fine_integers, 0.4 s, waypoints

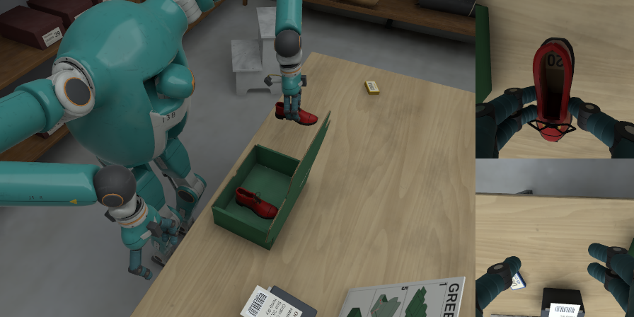R 363 -397 970, 16 1 -99, -9 100 0, 72, tips 0 -45 146, 12 43 147, -12 43 147. L 448 205 943, 20 4 -98, -15 99 1, 27, tips 0 21 145, 12 -22 146, -12 -24 147. Base. Camera 683 -615 1674, -32 58 -75, 89 46 -1
36344,-39704,96976,-1300,29794,97,7153,0,-4522,14563,1152,4340,14663,-1151,4343,14661,44819,20465,94267,-2194,29331,360,2704,0,2130,14498,1151,-2183,14641,-1151,-2386,14670,0,0,0

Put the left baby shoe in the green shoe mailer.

36339,-39684,96979,-1304,29791,120,7165,0,-4538,14560,1151,4374,14664,-1151,4447,14662,45560,6039,94131,-613,29383,92,1252,0,996,14128,1152,-1457,14444,-1151,-1150,14308,-6,-5,0
